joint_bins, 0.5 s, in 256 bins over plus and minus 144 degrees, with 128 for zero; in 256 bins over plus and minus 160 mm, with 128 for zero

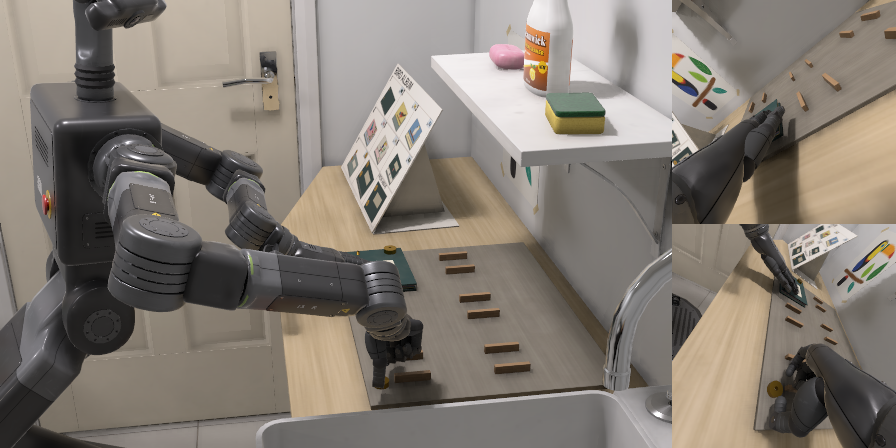R joints 80 104 -93 104 126 -51 -70, 322 -483 807, 0 0 -100, 64 77 0, 19, tips 17 23 106, 17 71 108, 6 43 74, -10 40 66, -22 39 59. L joints 65 -7 -94 100 9 -97 89, 383 -178 769, 21 -5 -98, -95 20 -22, 29, tips 56 -104 74, 26 -144 97, 4 -153 102, -18 -145 97, -40 -123 85. Torso joints 216. Base. Camera -217 -1505 1560, 38 83 -40, 90 -43 -3

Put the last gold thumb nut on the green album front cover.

127 127 126 127 129 131 126 50 128 128 128 128 128 128 128 128 128 128 128 128 128 128 128 128 128 128 128 128 128 128 39 128 128 128 128 128 128 128 128 129 128 128 128 128 128 128 128 128 128 128
